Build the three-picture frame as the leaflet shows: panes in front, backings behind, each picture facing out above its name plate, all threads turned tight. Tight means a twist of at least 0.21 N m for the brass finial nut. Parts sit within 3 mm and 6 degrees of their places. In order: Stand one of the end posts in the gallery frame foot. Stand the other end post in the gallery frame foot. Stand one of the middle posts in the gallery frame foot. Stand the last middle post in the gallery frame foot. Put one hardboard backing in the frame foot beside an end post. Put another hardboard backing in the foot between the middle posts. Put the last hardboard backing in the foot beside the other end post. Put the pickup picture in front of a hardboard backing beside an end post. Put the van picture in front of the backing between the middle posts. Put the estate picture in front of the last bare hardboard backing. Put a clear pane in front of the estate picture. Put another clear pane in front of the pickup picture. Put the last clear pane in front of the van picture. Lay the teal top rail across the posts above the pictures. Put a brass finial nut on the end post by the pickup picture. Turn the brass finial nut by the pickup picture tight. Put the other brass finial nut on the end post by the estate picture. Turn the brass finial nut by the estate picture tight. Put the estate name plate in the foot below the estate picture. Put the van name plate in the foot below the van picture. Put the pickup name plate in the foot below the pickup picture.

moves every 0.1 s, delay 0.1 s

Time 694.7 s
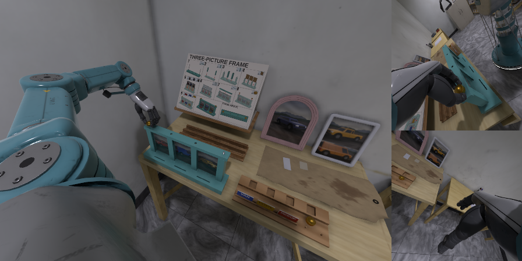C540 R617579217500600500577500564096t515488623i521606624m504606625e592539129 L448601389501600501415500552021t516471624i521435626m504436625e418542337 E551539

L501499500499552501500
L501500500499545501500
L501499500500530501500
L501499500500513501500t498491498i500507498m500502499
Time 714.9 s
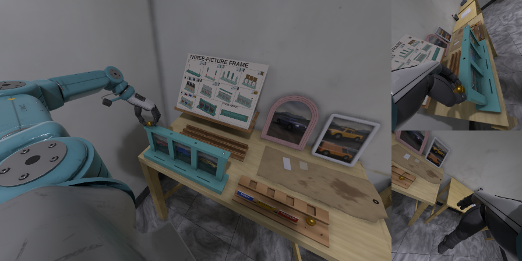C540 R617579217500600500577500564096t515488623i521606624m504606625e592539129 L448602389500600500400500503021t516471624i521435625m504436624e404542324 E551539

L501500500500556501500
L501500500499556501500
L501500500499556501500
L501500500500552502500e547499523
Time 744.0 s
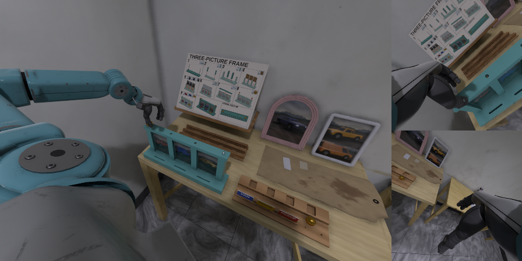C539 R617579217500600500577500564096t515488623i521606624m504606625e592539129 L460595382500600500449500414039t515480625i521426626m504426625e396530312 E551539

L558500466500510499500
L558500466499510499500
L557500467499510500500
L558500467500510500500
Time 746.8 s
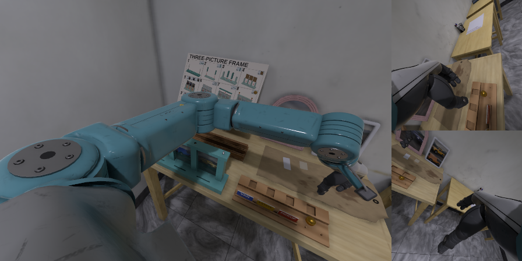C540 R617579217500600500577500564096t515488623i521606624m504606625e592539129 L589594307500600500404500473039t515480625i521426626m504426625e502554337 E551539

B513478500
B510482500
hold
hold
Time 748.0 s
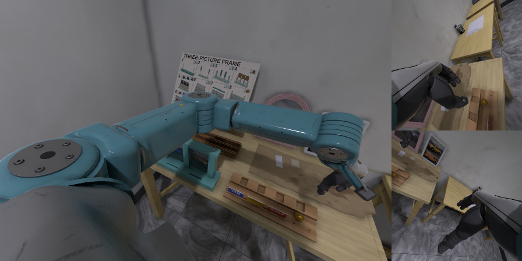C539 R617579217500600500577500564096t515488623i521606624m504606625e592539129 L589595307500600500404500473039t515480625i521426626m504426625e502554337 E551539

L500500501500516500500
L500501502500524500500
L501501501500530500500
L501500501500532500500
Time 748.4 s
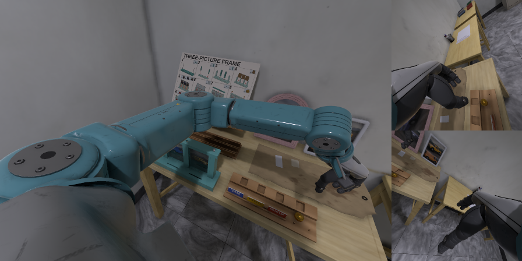C540 R617579217500600500577500564096t515488623i521606624m504606625e592539129 L589595307500600500400500499039t515480625i521426626m504426625e500554338 E551539

L501500501500530500500
L501503501499524500500
L501507502499517500500
L502520503500509500500
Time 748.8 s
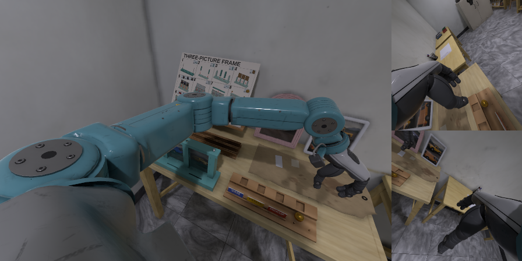C539 R617579217500600500577500564096t515488623i521606624m504606625e592539129 L590596308500600500407500537039t515480625i521426626m504426625e499555338 E551539

L502535503
L501549502e499521495
L500556501e498523493
L500556500
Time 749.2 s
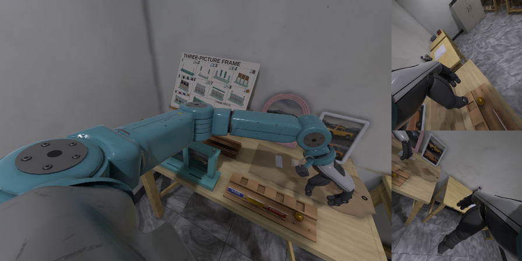C539 R617579217500600500577500564096t515488623i521606624m504606625e592539129 L590611309500600500409500542039t515480625i521426626m504426625e500561336 E551539

L500551500
L500541500
L500529500
L500515500
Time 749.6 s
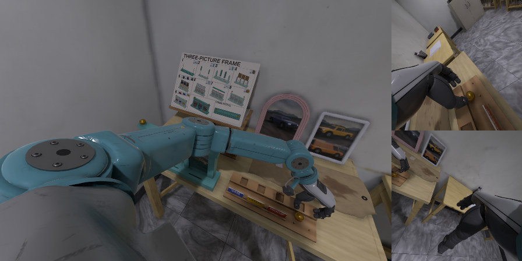C540 R617579217500600500577500564096t515488623i521606624m504606625e592539129 L590631309500600500409500542039t515480625i521426626m504426625e500571332 E551539

hold
hold
hold
hold
L500512501
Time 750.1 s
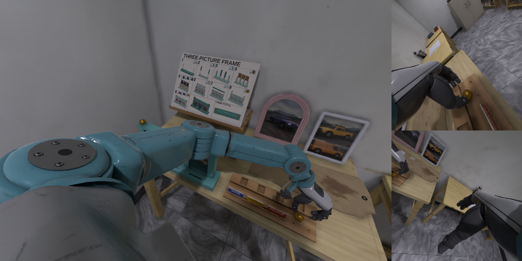C539 R617579217500600500577500564096t515488623i521606624m504606625e592539129 L590633309500600500409500542039t515480625i521426626m504426625e500573331 E551539

L500524501501499500500
L499526500
L500519501
L500511500
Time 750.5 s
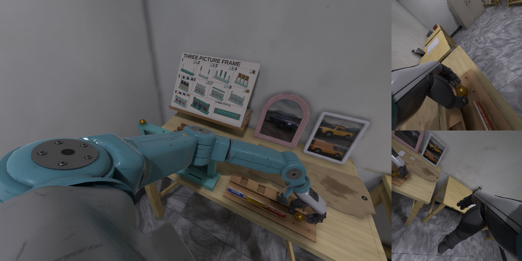C539 R617579217500600500577500564096t515488623i521606624m504606625e592539129 L590642309500600501409499541039t515480625i521426626m504426625e500576329 E551539

hold
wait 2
Lt500493501i501503501m499503501
Lt500488499i501507499m500507498
Lt501486497i502507499m500507498
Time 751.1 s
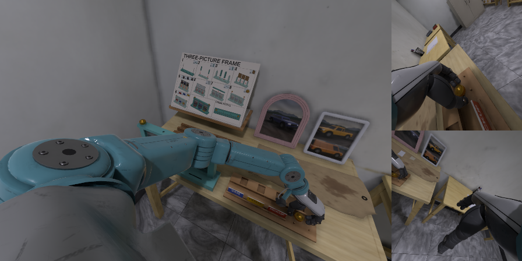C539 R617579217500600500577500564096t515488623i521606624m504606625e592539129 L590644309500600501409500541038t515480625i522426626m504426625e500577328 E551539

Lt502486497i501507499m501507498
Lt502486496i501507499m501507498
Lt501486495i501507498m501507497
hold
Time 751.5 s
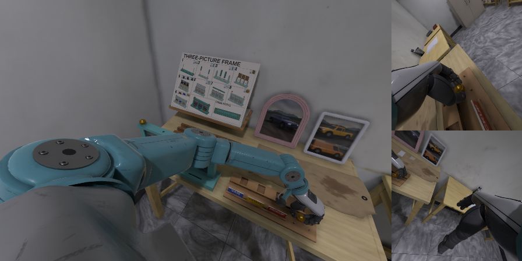C539 R617579217500600500577500564096t515488623i521606624m504606625e592539129 L590644309500600501409500541020t517468623i524432626m505433624e500577328 E551539

hold
Lm500506498
hold
hold
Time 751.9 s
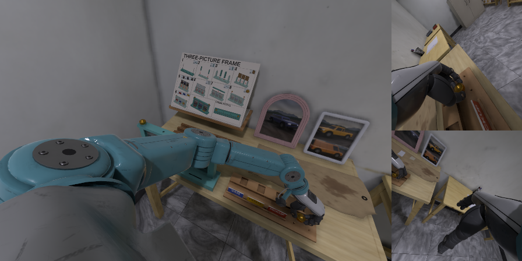C539 R617579217500600500577500564096t515488623i521606624m504606625e592539129 L590644309500600501409500541019t517467623i525433625m505433623e500577328 E551539

L500485500
L500471500e497485512
L500462500500495499500e496481515
L499461500499489500500
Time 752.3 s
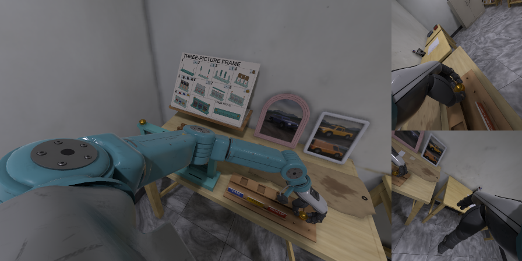C539 R617579217500600500577500564096t515488623i521606624m504606625e592539129 L590638309500600501409500541019t517467623i525433625m505433623e500574330 E551539

L500456500499480500500
L500452500500472501500
L500449500500468500500
L500448500500466500500
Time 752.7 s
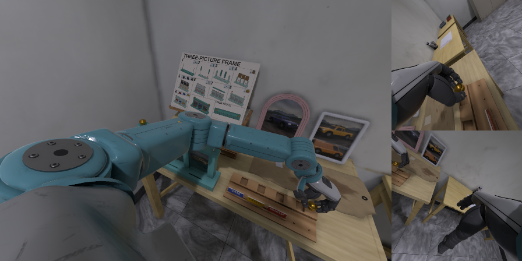C540 R617579217500600500577500564096t515488623i521606624m504606625e592539129 L590620309500600501401500516019t517467623i525433625m505433623e498567335 E551539

L496451502500465500500
L490456505499464500500
L480466511499463500500e503484503
L471476517500463501500
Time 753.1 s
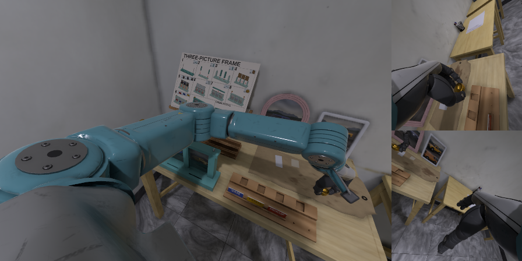C539 R617579217500600500577500564096t515488623i521606624m504606625e592539129 L588599310500600500406500466019t517467623i525433625m505433623e500560336 E551539

L462487522500464501500
L457496524500466501500
L454501526500466501500e482502510
L453502526500466501500e481492512
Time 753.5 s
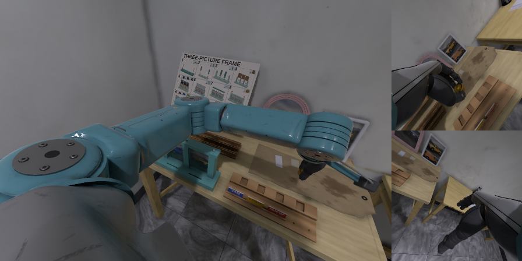C539 R617579217500600500577500564096t515488623i521606624m504606625e592539129 L574592319501600500435501424019t517467623i525433625m505433623e496558339 E551539

L453501526499466501500e480481513
L452501527499466502500e479476513
L452502527499466502500e478475512
L453502527499466502500e477472511
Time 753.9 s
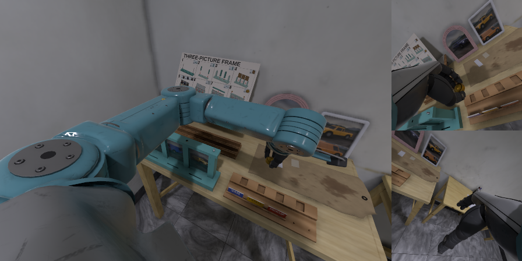C539 R617579217500600500577500564096t515488623i521606624m504606625e592539129 L554592329501600500478501402019t517467623i525433625m505433623e487552345 E551539

L453501526499466501500e476470509
L452501526499465501500e474472507
L453502526499466502500e472477506
L455502525499468502500e473480504
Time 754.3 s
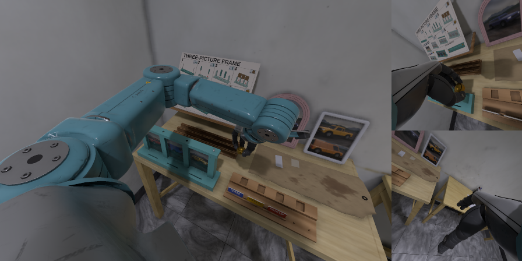C540 R617579217500600500577500564096t515488623i521606624m504606625e592539129 L535592340502600500527500404019t517467623i525433625m505433624e477541349 E551539

L463504521499472501500e479485502
L473506515499478501500e485488501
L484510509500487501500e493490500
L492512504e497493500
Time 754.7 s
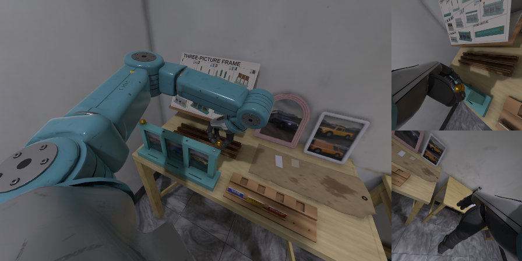C540 R617579217500600500577500564096t515488623i521606624m504606625e592539129 L519594349501600500562500422019t517467623i525433625m505433624e467534350 E551539

L496509501e499497500
L499504500e500499500
Le500499500
hold
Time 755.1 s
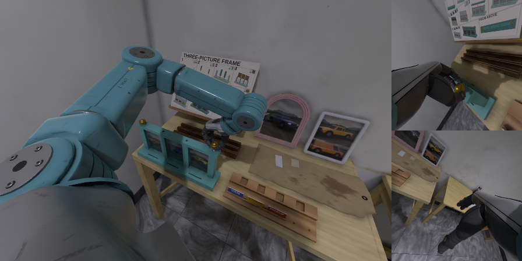C540 R617579217500600500577500564096t515488623i521606624m504606625e592539128 L517597350500600500565500424019t517467623i525433625m505433624e467532350 E551539

hold
L500501499
L499503498499500500500e502497499
L499505498e503497499
L499505499e503497499
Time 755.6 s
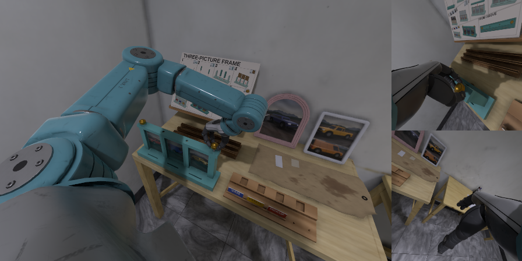C540 R617579217500600500577500564096t515488623i521606624m504606625e592539129 L517598350500600500565500424019t517467623i525433625m505433624e467532350 E551539

L500506500e501499500
L500505500e501500500
L500505500e501499500
Le500498500
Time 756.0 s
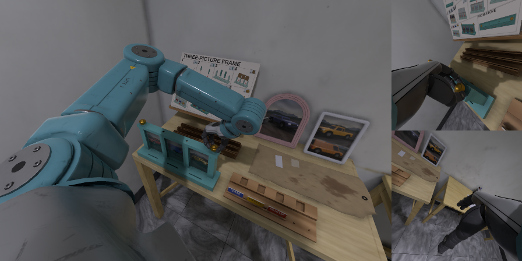C540 R617579217500600500577500564096t515488623i521606624m504606625e592539129 L517600350500600500565499424019t517467622i526432625m505433624e468531349 E551539

hold
hold
L500500500
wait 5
L499500499500510500500
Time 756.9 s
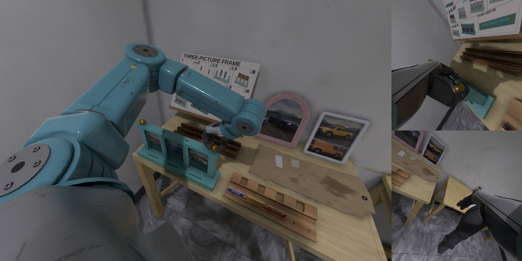C539 R617579217500600500577500564096t515488623i521606624m504606625e592539129 L517601350500600500565500424019t517467623i526433625m505433623e468531349 E551539

L499500499500521500500
L498500500500537500500
L498500500500549500500e458499500
L498500500500556500500
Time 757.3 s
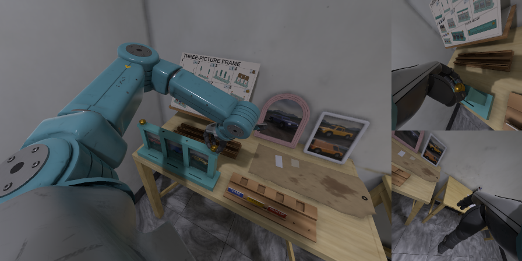C539 R617579217500600500577500564096t515488623i521606624m504606625e591539129 L517601350500600500541500409019t517467623i525433625m505433623e462531350 E551539

L498500499499558500500
L498500500499558500500
L498500500500558499500
L498500500500554499500
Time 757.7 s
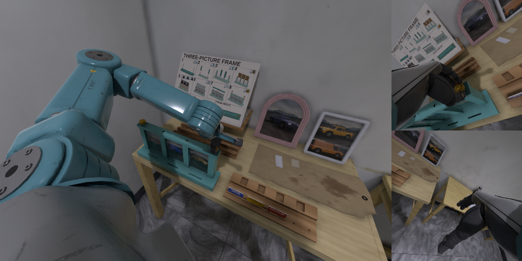C540 R617579217500600500577500564096t515488623i521606624m504606625e592539128 L516601349499600500461499408019t517467623i525432625m505433623e438534346 E551539

L499501501499549500500
L499501501499545500500
L499500501499543499500
L500500501499541499500
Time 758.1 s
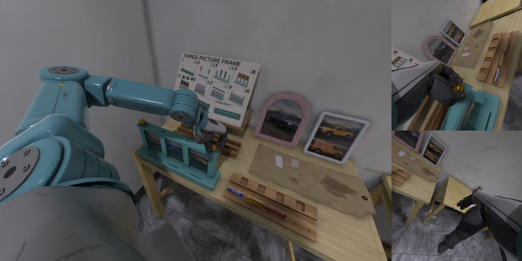C540 R617579217500600500577500564096t515488623i521606624m504606625e592539128 L515601350498600500410499457019t517467622i525432625m505433623e422540339 E551539

L500500501500540500500
L500500501500541500500
L500501501500542500500
L501500501500547500500
